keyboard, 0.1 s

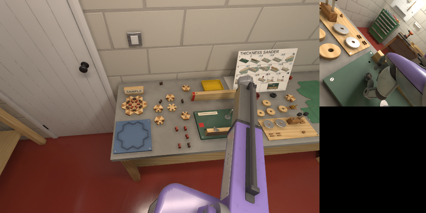R 539 784 520, 0 100 0, 35 0 -94, 16, tips 17 23 104, 17 72 105, 6 36 87, -9 32 78, -19 32 70. Base. Camera 831, 0 80 60, 100 0 0

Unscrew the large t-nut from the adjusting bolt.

> f5 s1
